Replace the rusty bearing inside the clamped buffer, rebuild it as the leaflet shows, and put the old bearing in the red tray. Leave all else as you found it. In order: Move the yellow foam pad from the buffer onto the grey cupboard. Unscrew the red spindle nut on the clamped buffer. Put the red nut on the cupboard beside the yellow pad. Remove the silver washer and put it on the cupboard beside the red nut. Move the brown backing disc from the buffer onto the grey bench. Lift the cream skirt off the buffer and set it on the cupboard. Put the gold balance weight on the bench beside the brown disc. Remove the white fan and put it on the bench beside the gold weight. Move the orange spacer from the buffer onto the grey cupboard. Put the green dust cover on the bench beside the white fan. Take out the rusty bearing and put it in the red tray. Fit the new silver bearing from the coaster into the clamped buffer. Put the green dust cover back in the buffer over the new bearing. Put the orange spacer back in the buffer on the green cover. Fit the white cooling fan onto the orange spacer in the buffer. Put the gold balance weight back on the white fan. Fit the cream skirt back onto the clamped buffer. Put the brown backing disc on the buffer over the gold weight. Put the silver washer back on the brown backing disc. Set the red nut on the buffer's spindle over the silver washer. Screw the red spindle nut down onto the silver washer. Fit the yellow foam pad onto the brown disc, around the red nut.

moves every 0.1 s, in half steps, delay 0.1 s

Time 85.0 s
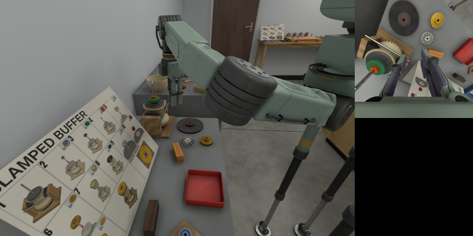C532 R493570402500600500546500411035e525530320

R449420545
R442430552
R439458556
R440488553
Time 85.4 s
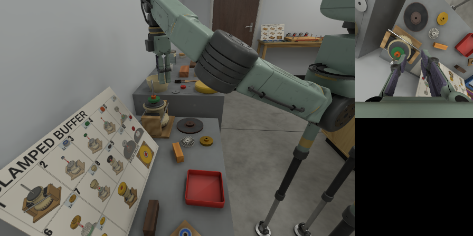C532 R481550413501600500546499411035e522522343

R449516543
R461536531
R478552516
R492560506
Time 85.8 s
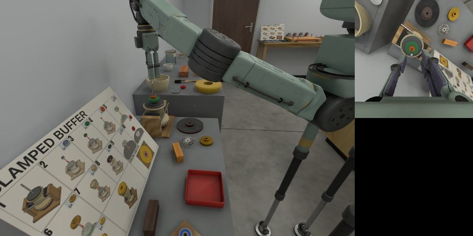C532 R472553421501600500546499411035e520524352

R497564499
R499566498
R500562500
R500552500
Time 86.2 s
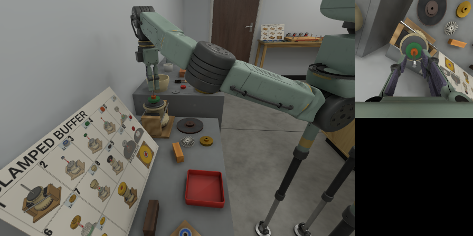C532 R471566422500600499546499411035e518530349

R499538498
R500524500
R500512500
hold
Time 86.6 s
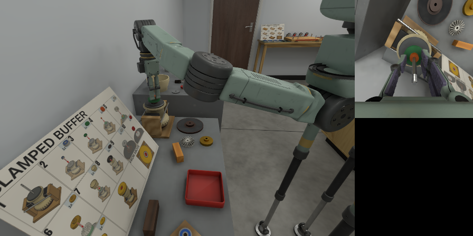C532 R471576422500600500546500411035e516534347

hold
R500500500500500500465
hold
hold
hold
